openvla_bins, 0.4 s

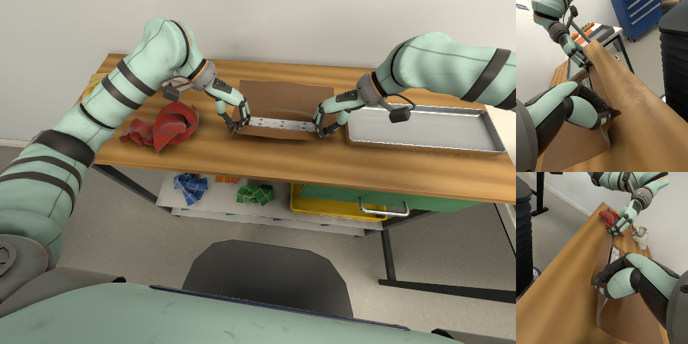R 161 -92 483, -3 61 79, -94 -29 19, 0, tips 12 41 101, 19 44 104, 3 46 104. L -59 -116 500, 2 61 79, -100 1 2, 0, tips 13 -37 102, 17 -49 104, 4 -48 104. Base. Head 8 55. Camera 1313, -2 -43 -90

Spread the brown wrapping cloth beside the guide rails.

131 111 132 114 130 133 0 128 128 128 128 128 128 128 128 128 130 111 133 113 123 125 0 128 128 128 128 128 128 128 128 128 128 128 128 128 128
